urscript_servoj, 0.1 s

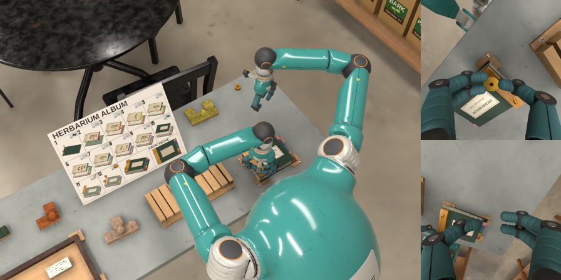R joints 90 88 -54 112 -80 96 -57, 454 -319 153, -1 -1 -100, 24 -97 0, 30, tips 0 -24 129, 12 23 130, -12 23 130. L joints 109 10 -73 99 -97 92 143, 302 -153 53, -1 -1 -100, 85 53 -1, 16, tips 0 20 130, 12 -13 130, -12 -15 130. Torso joints 411. Base. Camera -264 577 1620, 42 -37 -83, -69 -72 -3
servoj([1.5699, 1.5389, -0.9399, 1.9537, -1.3893, 1.6721, -0.9888]) # right
rq_move(195) # right
set_thumb([0.000, -0.024, 0.129]) # right
set_index([0.012, 0.023, 0.130]) # right
set_middle([-0.012, 0.023, 0.130]) # right
servoj([1.8965, 0.1719, -1.2785, 1.7252, -1.6852, 1.6095, 2.4957]) # left
rq_move(222) # left
set_thumb([0.000, 0.020, 0.130]) # left
set_index([0.012, -0.013, 0.130]) # left
set_middle([-0.012, -0.015, 0.130]) # left
set_torso([0.411])
set_base([0.000, 0.000, 0.0000])

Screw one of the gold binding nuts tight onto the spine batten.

rq_move(194) # right
set_index([0.012, 0.022, 0.130]) # right
set_middle([-0.012, 0.022, 0.130]) # right
servoj([1.8941, 0.1708, -1.2818, 1.7235, -1.6877, 1.6077, 2.4949]) # left
rq_move(253) # left
set_thumb([0.000, 0.013, 0.127]) # left
set_index([0.012, -0.007, 0.128]) # left
set_middle([-0.012, -0.007, 0.126]) # left
